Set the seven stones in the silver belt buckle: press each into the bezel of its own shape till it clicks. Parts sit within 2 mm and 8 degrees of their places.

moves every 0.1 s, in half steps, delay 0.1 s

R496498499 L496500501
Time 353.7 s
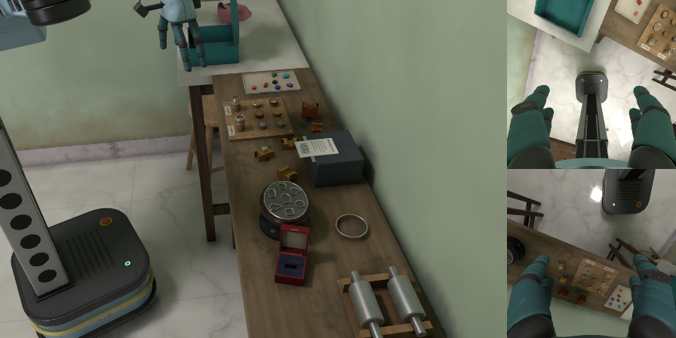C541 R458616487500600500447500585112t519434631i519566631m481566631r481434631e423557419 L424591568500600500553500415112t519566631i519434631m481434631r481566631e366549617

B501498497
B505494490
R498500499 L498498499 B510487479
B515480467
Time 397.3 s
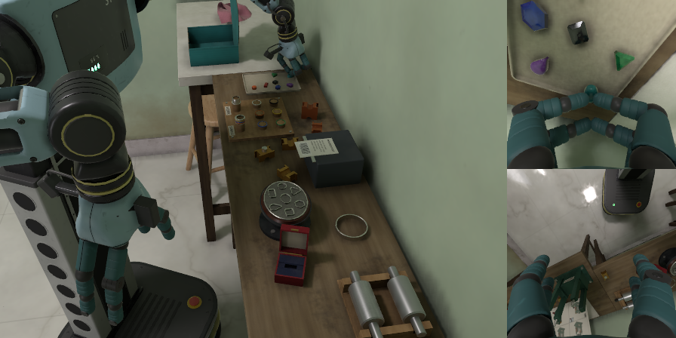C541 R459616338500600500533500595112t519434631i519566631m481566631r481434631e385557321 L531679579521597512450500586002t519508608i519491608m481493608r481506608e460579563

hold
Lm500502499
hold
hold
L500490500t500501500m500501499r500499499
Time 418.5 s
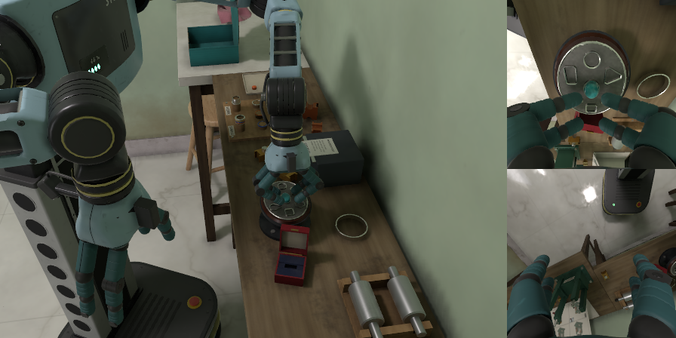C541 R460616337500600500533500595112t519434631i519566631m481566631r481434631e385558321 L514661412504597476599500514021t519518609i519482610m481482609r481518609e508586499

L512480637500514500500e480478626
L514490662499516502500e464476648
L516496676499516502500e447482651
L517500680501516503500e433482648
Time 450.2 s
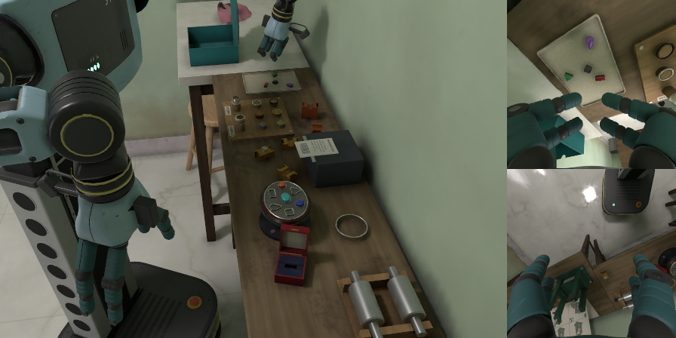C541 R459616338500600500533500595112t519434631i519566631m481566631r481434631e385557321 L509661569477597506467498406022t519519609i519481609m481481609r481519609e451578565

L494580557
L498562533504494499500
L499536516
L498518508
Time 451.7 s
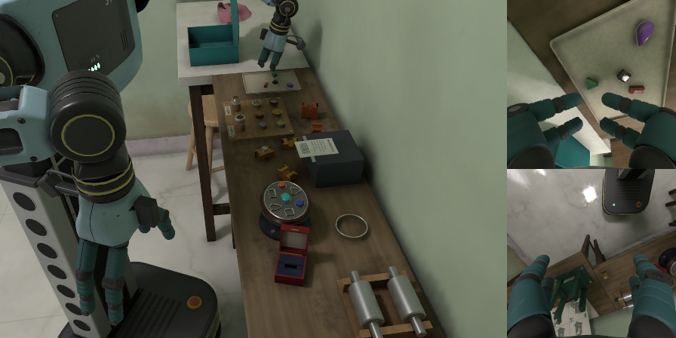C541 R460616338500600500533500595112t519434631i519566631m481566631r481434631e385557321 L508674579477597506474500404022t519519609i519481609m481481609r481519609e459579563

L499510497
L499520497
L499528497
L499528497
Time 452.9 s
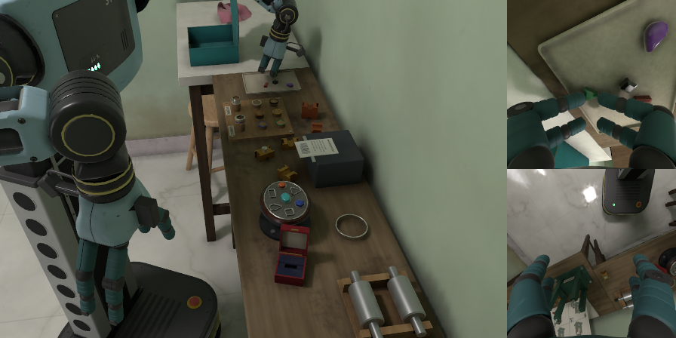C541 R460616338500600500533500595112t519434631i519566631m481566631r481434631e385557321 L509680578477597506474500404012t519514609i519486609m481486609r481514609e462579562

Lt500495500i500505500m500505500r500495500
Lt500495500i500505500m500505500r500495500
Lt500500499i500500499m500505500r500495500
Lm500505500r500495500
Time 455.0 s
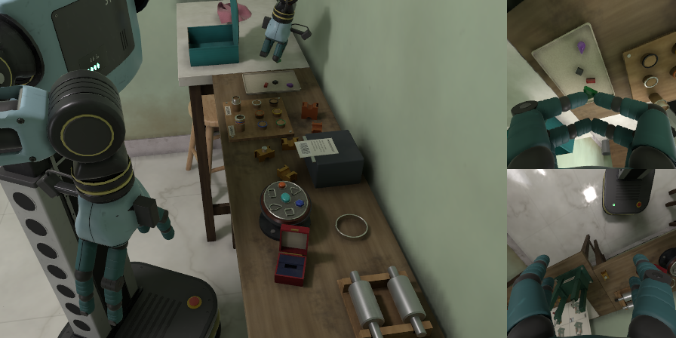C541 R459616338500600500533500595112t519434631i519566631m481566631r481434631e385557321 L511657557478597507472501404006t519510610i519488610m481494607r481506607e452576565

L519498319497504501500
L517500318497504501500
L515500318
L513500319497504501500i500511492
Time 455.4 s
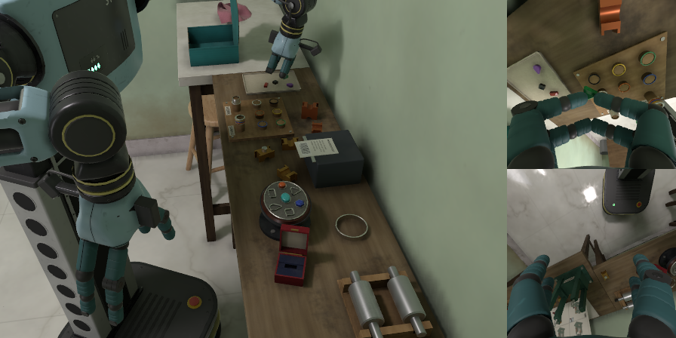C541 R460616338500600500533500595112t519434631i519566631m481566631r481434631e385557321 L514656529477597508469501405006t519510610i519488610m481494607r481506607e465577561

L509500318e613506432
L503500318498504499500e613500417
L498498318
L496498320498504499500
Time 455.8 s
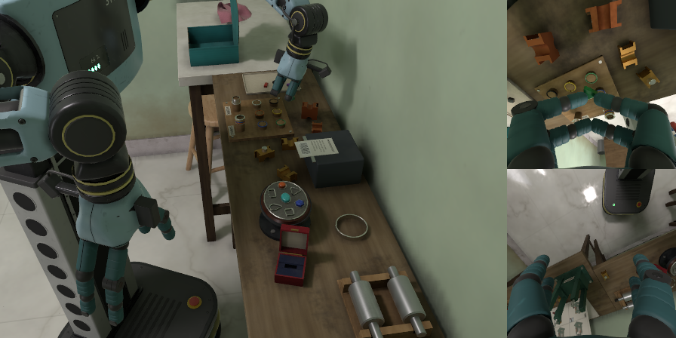C541 R460616338500600500533500595112t519434631i519566631m481566631r481434631e385557321 L516656501477597508467500405006t519510610i519488610m481494607r481506607e482578551

L492498319
L490500318497504501500
L488500317
L486500317498504499500
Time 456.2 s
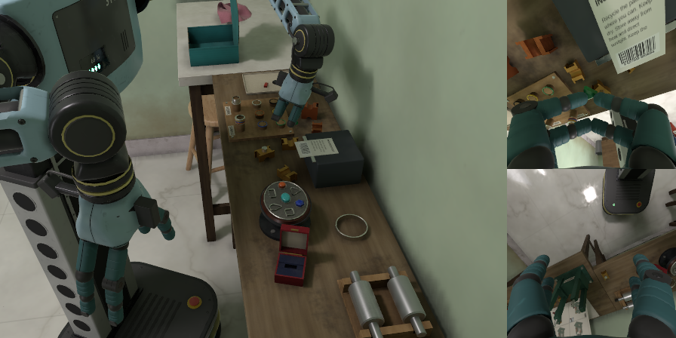C541 R460616337500600500533500595112t519434631i519566631m481566631r481434631e385557321 L516656472477597509465501406006t519510610i519488610m481494607r481506607e498579534

L485500319
L486500325498504499500e536514339
L486502338e520512347
L489508366
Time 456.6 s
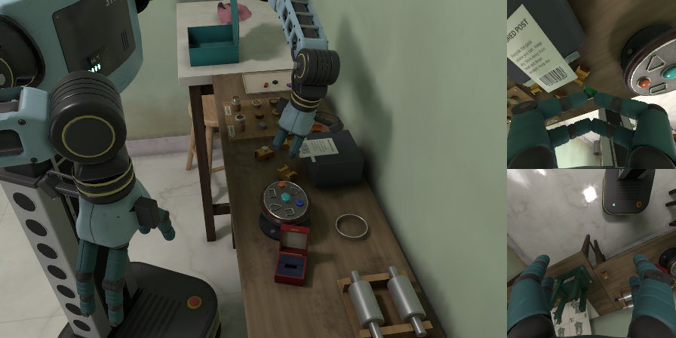C541 R460616337500600500533500595112t519434631i519566631m481566631r481434631e385557321 L515656444477597510464501407006t519510610i519488610m481494607r481506607e507582510

L490516400498502499500
L495524439
L497530472
L497524491
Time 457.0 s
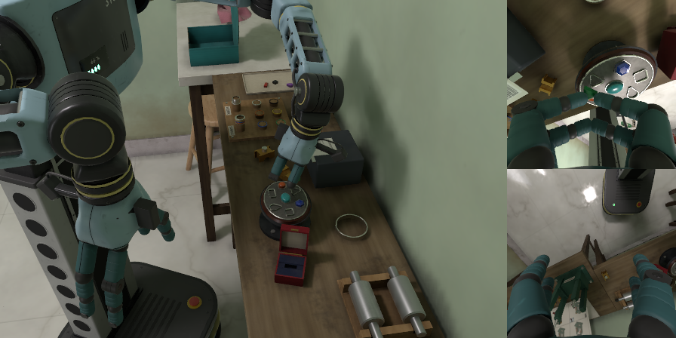C541 R460616337500600500533500595112t519434631i519566631m481566631r481434631e385557321 L514658425477597510462501407006t519510610i519488610m481494607r481506607e508584492

hold
hold
hold
hold
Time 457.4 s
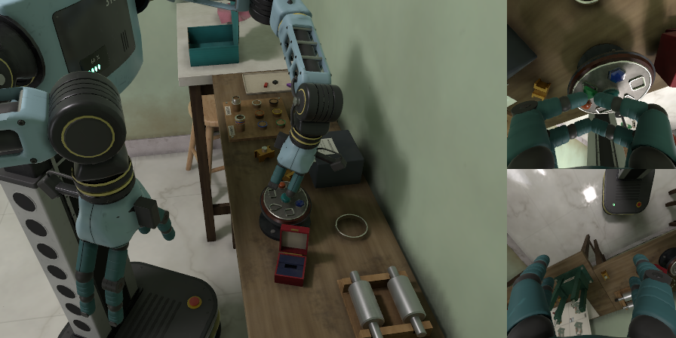C541 R460616337500600500533500595112t519434631i519566631m481566631r481434631e385557321 L514661424477597510462500407006t519510610i519488610m481494607r481506607e507586490

L499500504
hold
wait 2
Lt500494497i500511491
hold
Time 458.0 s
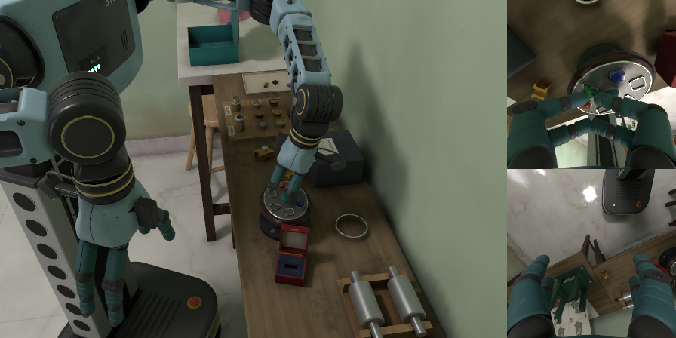C541 R460616337500600500533500595112t519434631i519566631m481566631r481434631e385558321 L514661424477597509462500407006t519510610i519488610m481494607r481506607e507586490

hold
hold
hold
L501498504
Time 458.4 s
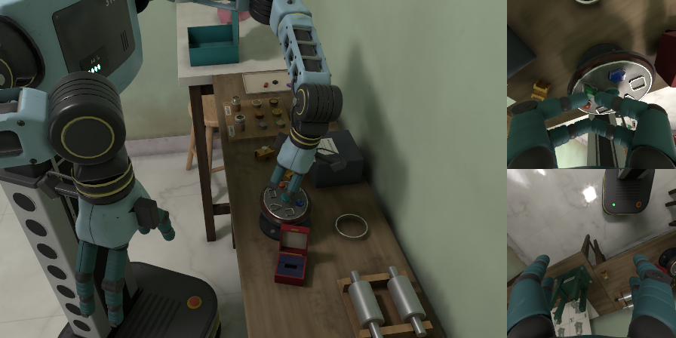C541 R460616337500600500533500595112t519434631i519566631m481566631r481434631e385558321 L514661424477597509462500407006t519511611i519489609m481494607r481506607e507586490

hold
hold
Lt500493494i500509494
hold
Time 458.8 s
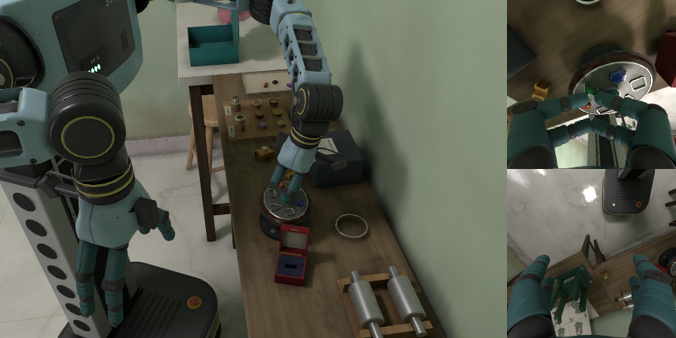C541 R460616337500600500533500595112t519434631i519566631m481566631r481434631e385558321 L514661424477597509462500407006t519511611i519489608m481494607r481506607e507586490

hold
L499500504
L499502504
L499504504
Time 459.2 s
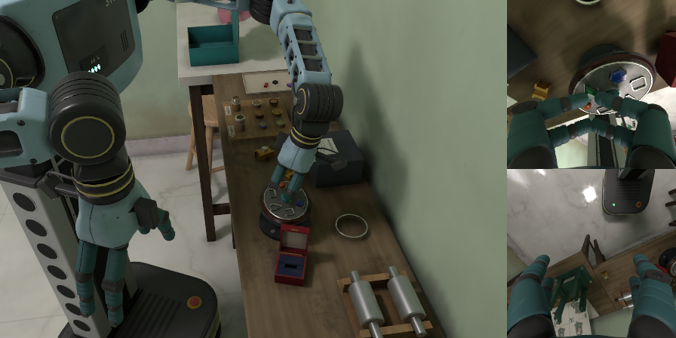C541 R460616337500600500533500595112t519434631i519566631m481566631r481434631e385558321 L514661424477597509462500407006t519511611i519489609m481494607r481506607e507586490

L499506504
L499508504
L499508502
L497508501
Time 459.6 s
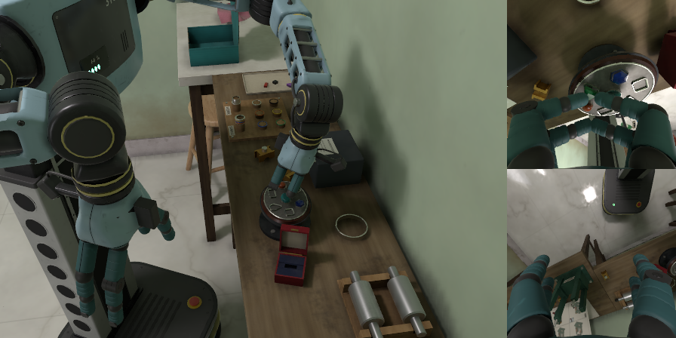C541 R460616337500600500533500595112t519434631i519566631m481566631r481434631e385558321 L514662425477597509462500407006t519511611i519489609m481494607r481506607e507586490

L497506501t500492494i500509495
hold
hold
L499506504t500491493i500513491m500508494r500492494
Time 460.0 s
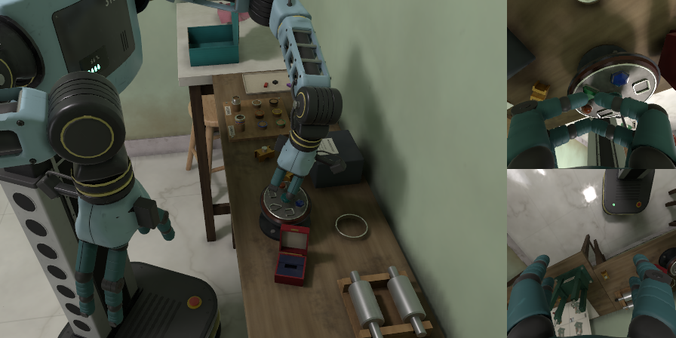C541 R459616337500600500533500595112t519434631i519566631m481566631r481434631e385557321 L514663424477597509462500407006t519510610i519488610m481494607r481506607e507587490

L499510504t500490493i500514490m500509493r500491493
L499514504
L499518504
L499522504
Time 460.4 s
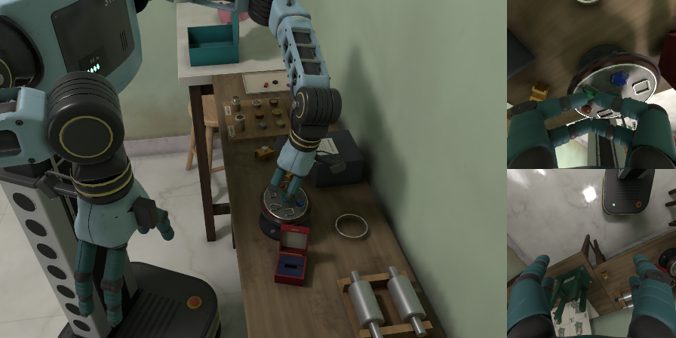C541 R459616337500600500533500595112t519434631i519566631m481566631r481434631e385557321 L514663424478597509462500407006t519510610i519488609m481495607r481505607e507587490

L501524504t500490493
L501524504i500515490
L501522504
L501516504
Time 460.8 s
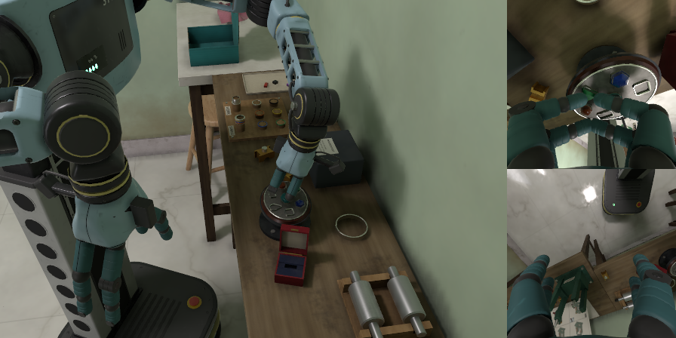C541 R459616337500600500533500595112t519434631i519566631m481566631r481434631e385557321 L514664424479597509462500407006t519510608i519487608m481495607r481505607e507587490

L501508504
L501502504
L501496504
L501492504
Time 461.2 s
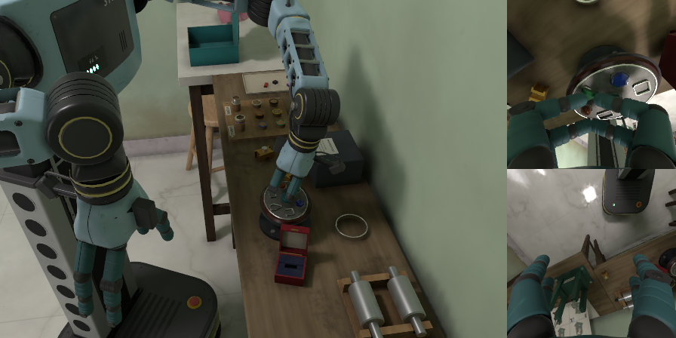C541 R459616337500600500533500595112t519434631i519566631m481566631r481434631e385557321 L514664424478597509462500407006t519510609i519488609m481495607r481505607e507587490

L501492504
hold
hold
L499494504
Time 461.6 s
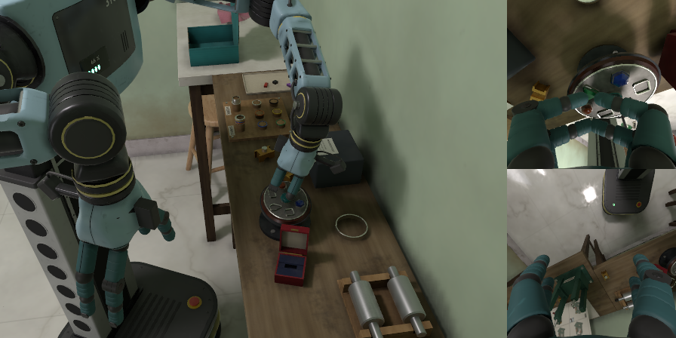C541 R460616337500600500533500595112t519434631i519566631m481566631r481434631e385558321 L514663424477597509462500407006t519511610i519489610m481495607r481505607e507587490

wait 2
Lt500492494i500511492m500506495r500494495
Lt500497498i500504497m500502498r500498498
Lt500501500i500499500m500499500r500501500
Lt500503500i500496500m500497500r500503500
Lt500506500i500494500m500495500r500505500
Lt500507499i500494499m500491500r500509500
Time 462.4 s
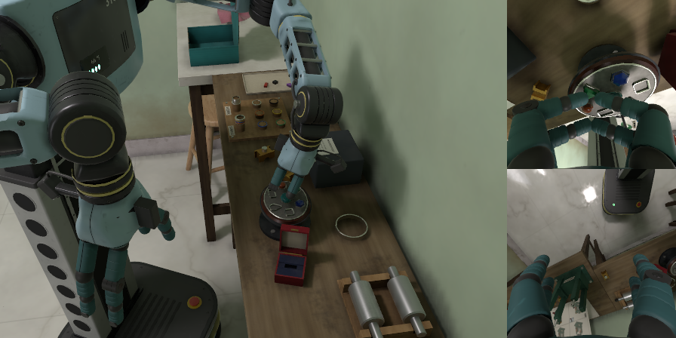C541 R460616337500600500532500595112t519434631i519566631m481566631r481434631e385557321 L514663425477597510462500407007t519512610i519488610m481493608r481507608e507587490

Lt500504499m500491501r500509501
hold
hold
Lm500498501r500502501
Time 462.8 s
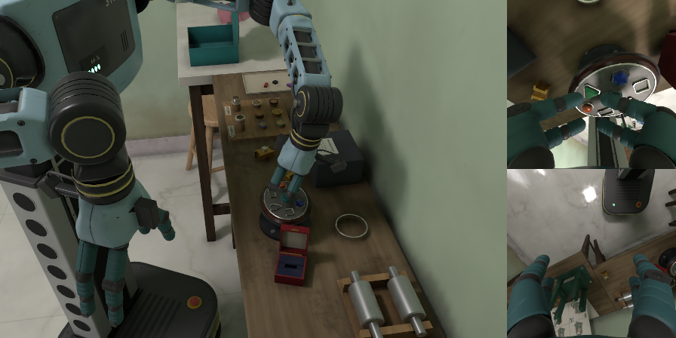C541 R460616337500600500533500595112t519434631i519566631m481566631r481434631e385558321 L514663425477597509462500407019t519517610i519482610m481484608r481516608e507587490

hold
hold
L499478504500498500500
L498458514498494499500t500499499i500501499
L501454555498480499500t500497498i500504498m500503498r500497498
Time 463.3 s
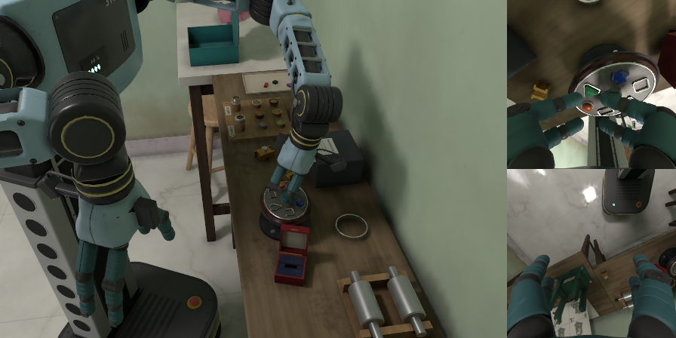C541 R460616337500600500533500595112t519434631i519566631m481566631r481434631e385558321 L514661425477597509463500407019t519517610i519482609m481483609r481517609e507586491

L505466602498464499500t500499500i500501500m500501500r500499500
L507484647500448500500t500498499i500504498m500504498r500496498
L509494673500440500500t500501501i500500501m500500501r500500501
L509498686501436503500
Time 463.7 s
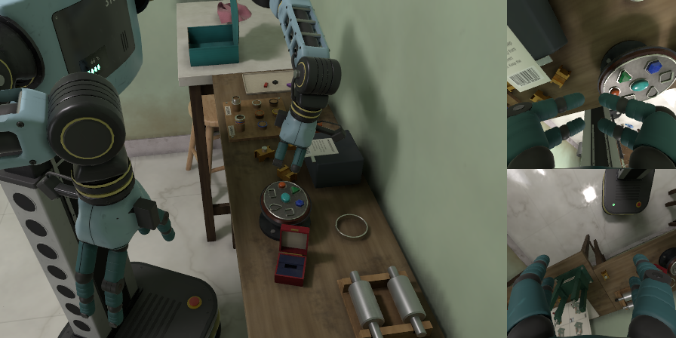C541 R460616337500600500533500595112t519434631i519566631m481566631r481434631e385558321 L515656440477597504481499402014t519515609i519485608m481485608r481515608e508583506

L508498690501436503500e430480669
L506500689501436503500
L503500690502436501500
L498500688502436501500
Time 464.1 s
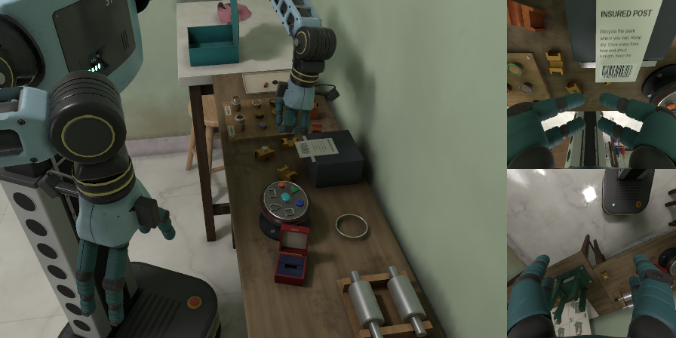C541 R460616337500600500533500595112t519434631i519566631m481566631r481434631e385558321 L516656469477597495516499401016t519516609i519484609m481484609r481516609e498580534

L491500690502436501500
L480500689502436501500
L472500689502436501500
L467500687502436501500
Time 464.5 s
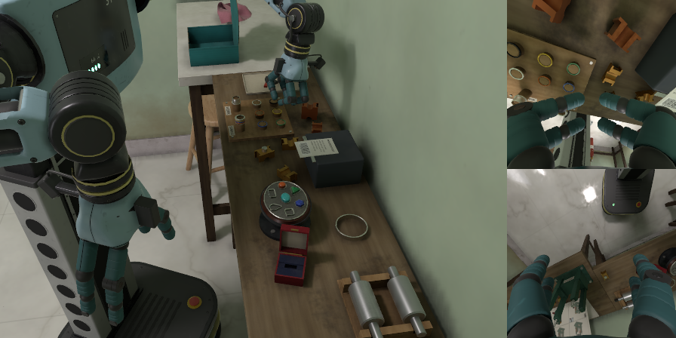C541 R460616338500600500533500595112t519434631i519566631m481566631r481434631e385557321 L515656498480597487549499413016t519516609i519484609m481484609r481516609e478578554

L463500686501436503500e357488550
L460500687501436503500e365492534
L461506685502436501500e379494524
L463524677502434501500e402496510
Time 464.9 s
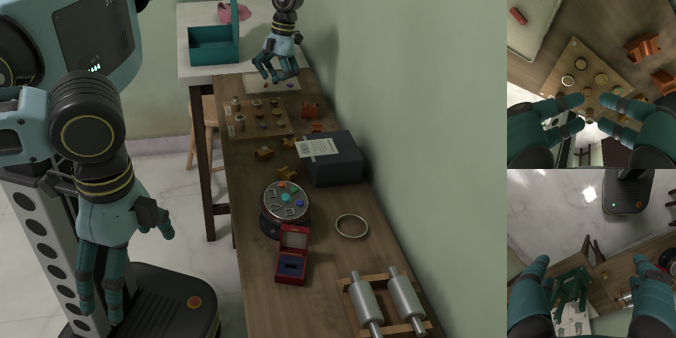C541 R459616338500600500533500595112t519434631i519566631m481566631r481434631e385558321 L510656527485597481576499435016t519516609i519484609m481484609r481516609e455576564

L468550664502434501500e436500504
L476574631502440501500
L486590594502450501500
L494582557504466501500
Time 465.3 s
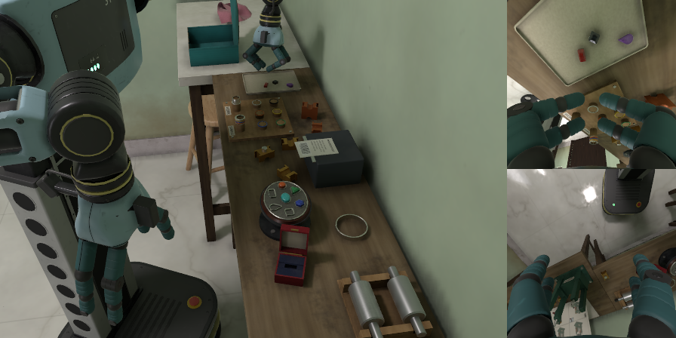C541 R459616338500600500533500595112t519434631i519566631m481566631r481434631e385557321 L506664551492597476594499465016t519516609i519484609m481484609r481516609e442576566

L498566531504478499500
L499538515
L498518506503496499500
hold
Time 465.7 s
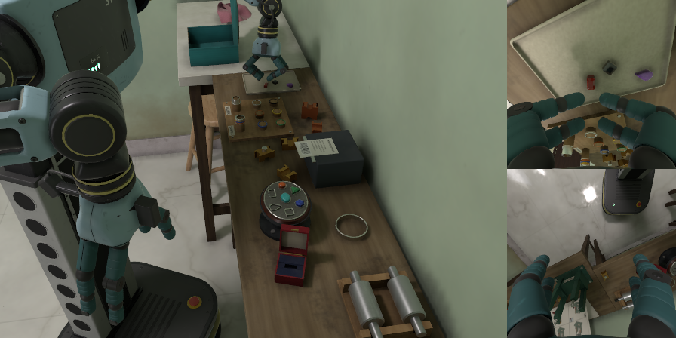C541 R460616338500600500533500595112t519434631i519566631m481566631r481434631e385557321 L506674557494597476597500477016t519516609i519484609m481484609r481516609e446577566

hold
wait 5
L497498497
hold
hold
